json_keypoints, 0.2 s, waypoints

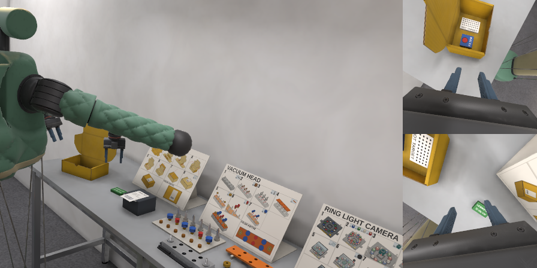R 596 -158 997, 1 0 -100, 62 -79 0, 65. L 631 275 1017, 0 -50 -86, -100 1 0, 40. Base. Camera -1049 -1395 1704, 88 40 -25, 43 -89 11
{"right": {"points": [595.4, -158.2, 1117.0, 569.7, -124.7, 996.9, 622.3, -191.6, 997.1]}, "left": {"points": [631.2, 335.6, 1120.3, 601.1, 275.3, 1016.6, 660.9, 274.8, 1016.8]}, "base": [0.0, 0.0, 0.000]}

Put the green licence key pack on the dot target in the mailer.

{"right": {"points": [558.0, -220.9, 1108.3, 518.7, -205.3, 988.2, 598.1, -236.0, 988.4]}, "left": {"points": [630.9, 334.9, 1120.0, 600.8, 274.7, 1016.2, 660.7, 274.3, 1016.3]}}
